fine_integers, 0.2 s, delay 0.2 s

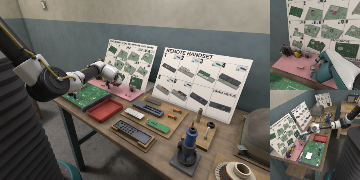R 498 -340 48, 27 59 -76, 91 -42 0, 10, tips 15 29 123, 16 65 124, 6 44 73, -10 40 65, -21 39 59. Base. Camera -293 -704 465, 85 21 -48, 24 -97 0
49767,-34015,4809,-22308,-14184,-8173,980,1536,2942,12331,1560,6485,12431,622,4360,7303,-976,4032,6498,-2125,3897,5859,0,0,0

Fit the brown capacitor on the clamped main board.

49949,-33552,4135,-22334,-14193,-8167,1460,1525,2548,12495,1489,6813,12597,628,4343,7398,-1027,4039,6528,-2075,3893,5894,-8,11,-1
